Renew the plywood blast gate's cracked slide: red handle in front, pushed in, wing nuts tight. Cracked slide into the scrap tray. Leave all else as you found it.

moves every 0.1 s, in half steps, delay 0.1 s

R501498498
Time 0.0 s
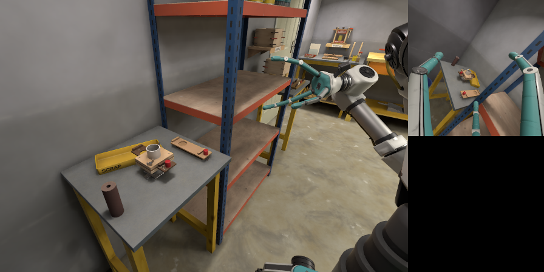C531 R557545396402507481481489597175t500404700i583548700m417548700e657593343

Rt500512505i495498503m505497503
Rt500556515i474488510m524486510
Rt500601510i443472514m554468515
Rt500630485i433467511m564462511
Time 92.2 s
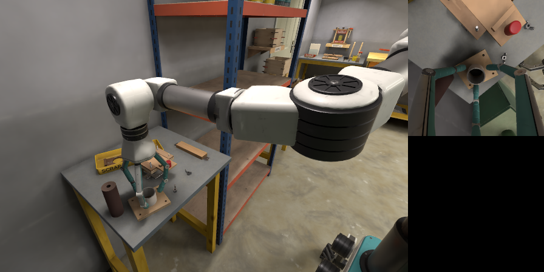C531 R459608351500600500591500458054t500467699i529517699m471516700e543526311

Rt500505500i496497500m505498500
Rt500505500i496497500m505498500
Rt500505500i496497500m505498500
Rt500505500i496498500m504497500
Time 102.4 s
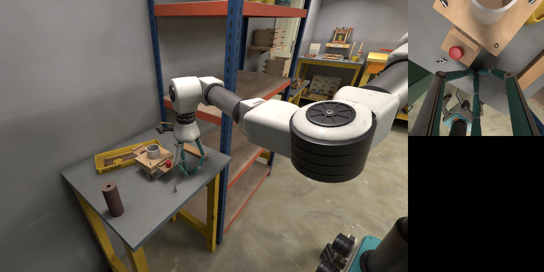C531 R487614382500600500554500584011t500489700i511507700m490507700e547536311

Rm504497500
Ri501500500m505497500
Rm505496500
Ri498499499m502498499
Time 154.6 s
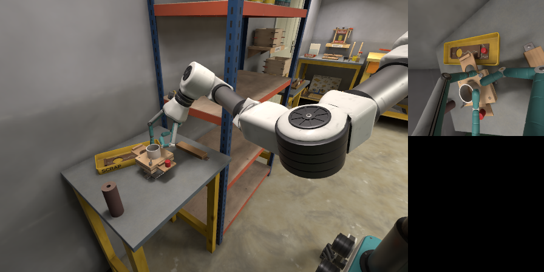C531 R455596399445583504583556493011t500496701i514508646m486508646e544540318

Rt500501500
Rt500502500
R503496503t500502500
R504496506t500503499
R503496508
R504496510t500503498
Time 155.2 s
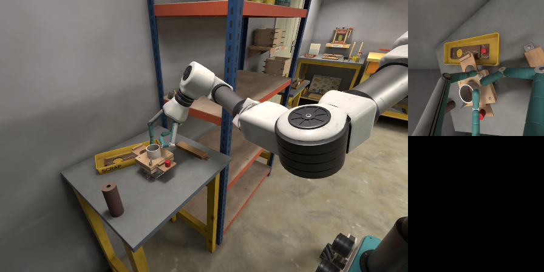C531 R455596399444583504583556493010t500497701i514508646m486508646e544540318

R505496513t500503498
R509496515t500504498
R509496515t500504499
R509496515
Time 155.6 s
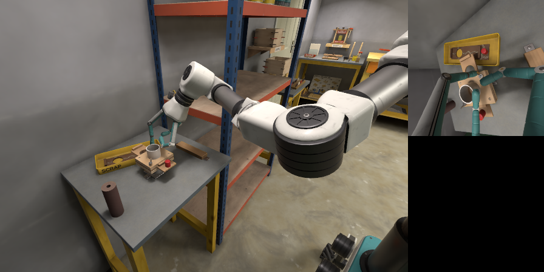C531 R455596400444583504583556494010t500498700i514508646m486508646e544540318

Rt500505499
Rt500505498
R502496501500500500500t500506498
hold
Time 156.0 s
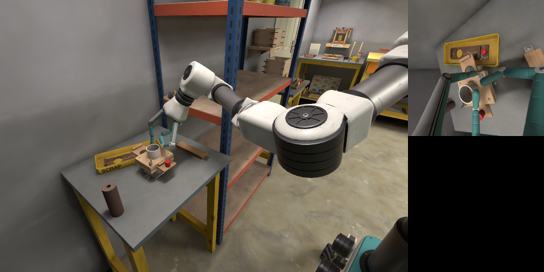C531 R455596400444583504583556494010t500498701i514508646m486508646e544540319

Rt500506498
Rt500505498
hold
Rt500505497
R506496502502502501500
R506484502
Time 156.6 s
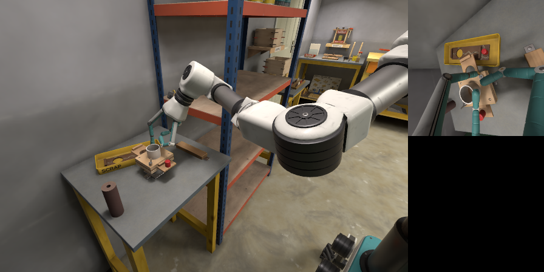C531 R455596400444583503583556494008t500500699i514508646m486508646e544540319

R506466502
R509434499503500499500
R515408495504496500500t500503499
R537402474514482497500t500499501
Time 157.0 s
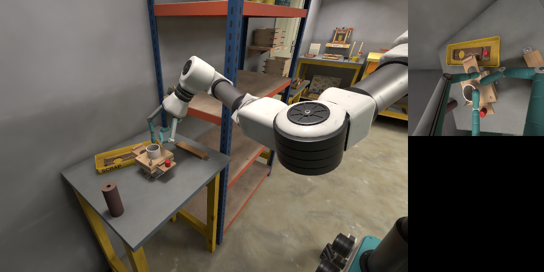C531 R456588400444583505583556494011t500504697i514508646m486508646e543537317

R561410452528466494500t500496502
R587424437538452492500
R602436428545444491500e561540432
R601446429545444491500
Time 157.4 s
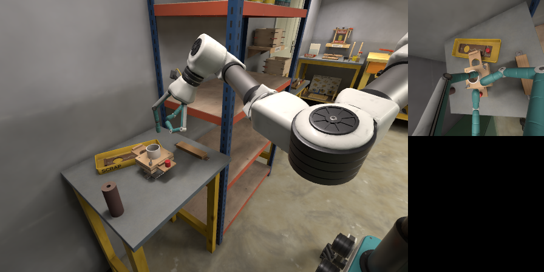C531 R467576392446584508583552522009t500501699i514508646m486508646e550539308

R592454435542448492500
R574464447534458492500
R555474462525470493500
R533484477513482495500
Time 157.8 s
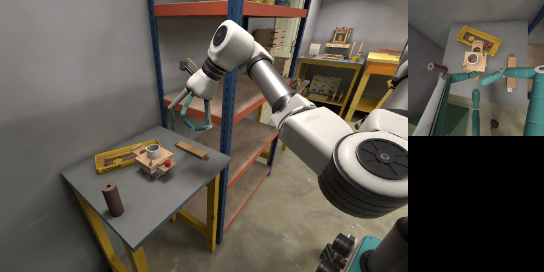C531 R479570384447584512576542549009t500501699i514508646m486508646e557545301

hold
hold
hold
hold
Rt500499501m500500501
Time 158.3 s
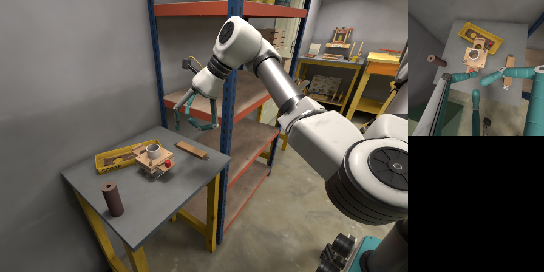C531 R481569382448584512574538555009t500501699i514508646m486508646e560546300

Rt500488504i504503513m496503513
Rt500458508i522513538m478513538
Rt500430505i549528550m451529550
Rt500424496i558533536m441534536
Rt500447492i538522515m462522515
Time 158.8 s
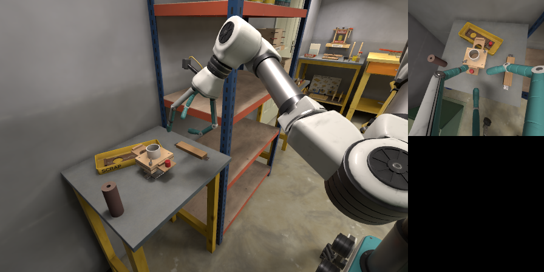C531 R481569382448584512574538555076t500457708i539522686m461522686e560546300

Ri521512501m479512501
hold
hold
hold
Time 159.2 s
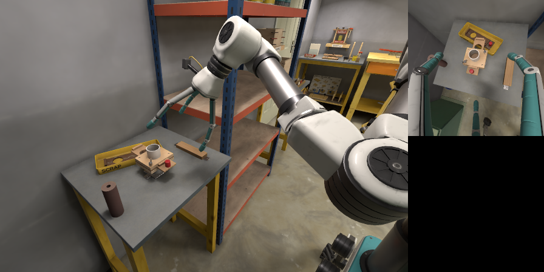C531 R481569382448584512574538555175t500404700i582547699m417548700e560546300

hold
hold
hold
hold
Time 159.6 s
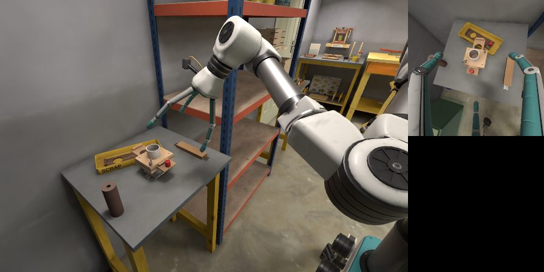C531 R481569382448584512574538555175t500404700i583548699m416549699e560546300

hold
hold
hold
hold
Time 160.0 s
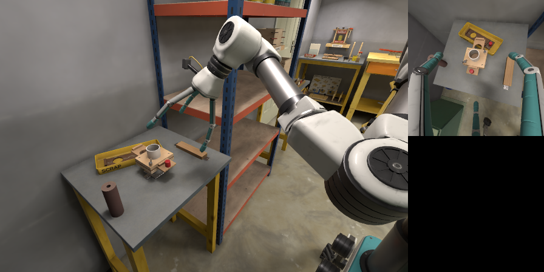C531 R481569382448584512574538555175t500404700i583548699m416549699e560546300

done
